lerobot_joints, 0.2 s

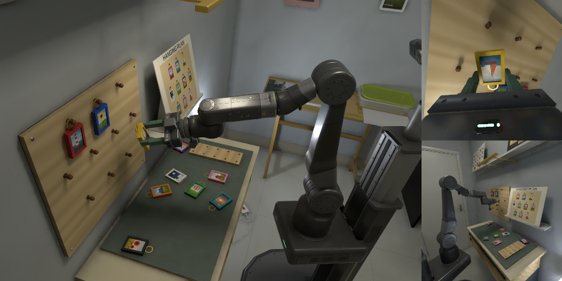R joints 7 18 83 69 3 91, 690 -88 370, 97 -7 -23, -2 94 -34, 57. Torso joints 419. Base. Camera 574 741 953, -10 -80 -59, -100 8 6
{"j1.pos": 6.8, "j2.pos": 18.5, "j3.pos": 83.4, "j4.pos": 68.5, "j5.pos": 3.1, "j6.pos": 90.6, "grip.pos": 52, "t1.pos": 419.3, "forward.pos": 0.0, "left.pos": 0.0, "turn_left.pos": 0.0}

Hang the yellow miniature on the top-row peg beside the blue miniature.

{"j1.pos": 5.0, "j2.pos": 17.2, "j3.pos": 82.2, "j4.pos": 72.0, "j5.pos": -4.6, "j6.pos": 93.9, "grip.pos": 43, "t1.pos": 419.3, "forward.pos": 0.0, "left.pos": 0.0, "turn_left.pos": 0.0}
